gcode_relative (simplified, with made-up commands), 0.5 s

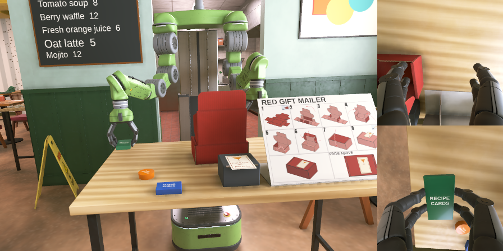R 505 -388 86, 0 0 -100, -10 99 0, 50, tips 18 -33 146, 18 33 146, -18 33 146, -18 -33 146. L 442 196 140, 1 -1 -100, -2 100 -1, 126, tips 18 74 147, 18 -74 147, -18 -74 147, -18 74 147. Base. Camera 1499 -174 368, -97 6 -22, 7 100 -4

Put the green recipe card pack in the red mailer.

T1 G91 G1 X-22.7 Y65.0 Z13.7 A0.0 B0.0 C-0.5 S34.5
T1 M100 (middle) 0.0 0.9 0.9
T1 M100 (ring) 0.0 -1.0 0.0
T2 G91 G1 X-0.1 Y-0.2 Z0.1 A0.0 B0.0 C0.0 S125.6
